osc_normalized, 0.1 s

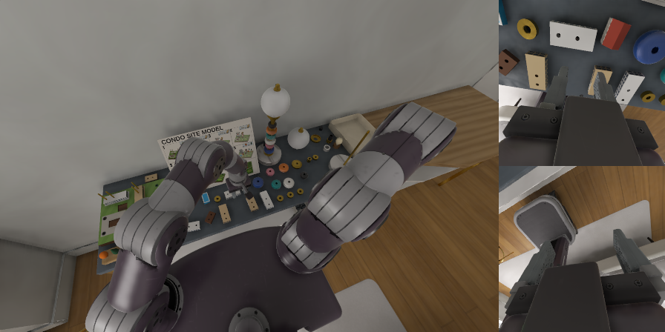R 139 -390 139, 1 -1 -100, -26 -97 1, 94. L 384 -111 79, 0 1 -100, 2 -100 -1, 42. Base. Camera 8 -27 874, 52 -19 -83, -34 -94 0

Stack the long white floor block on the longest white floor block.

[0.000, 0.000, 0.000, 0.000, 0.000, 0.000, -1.00, -0.060, -0.155, -0.019, 0.000, 0.000, 0.000, 0.10, 0.000, 0.000, 0.000]
